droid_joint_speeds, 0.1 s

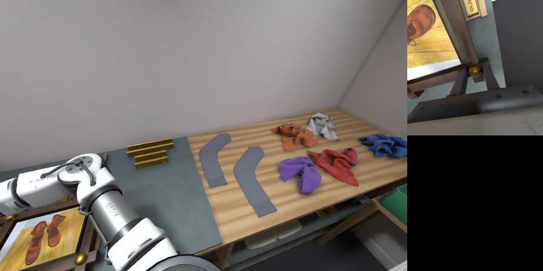R joints -25 90 -88 87 -90 93 -153, 454 528 903, 0 -1 -100, -100 9 0, 35. Torso joints 628. Base. Camera 251 -25 1430, 74 -23 -64, -30 -96 0

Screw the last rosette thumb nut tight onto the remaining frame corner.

[0.01, 0.01, -0.01, 0.03, -0.01, -0.01, -0.24, 1.00, 0.000, 0.000, 0.000, 0.00]
